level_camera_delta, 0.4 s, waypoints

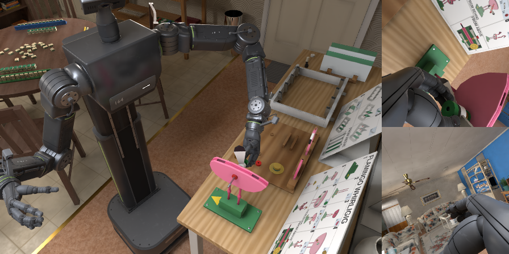R -375 597 365, 97 24 -1, 8 -35 -93, 81, tips 13 -10 103, 18 89 104, 3 90 105, -11 90 102, -24 88 86. L 153 763 606, -56 0 -83, -24 -96 16, 20, tips 13 -21 104, 20 -53 105, 5 -54 106, -8 -33 56, -18 -33 50. Base. Camera 981, -3 70 71, 100 4 0

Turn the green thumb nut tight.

R500500500500500500500 L499499500453501432483t501488498i499505498m500506498r500500497l500500498 B500499500
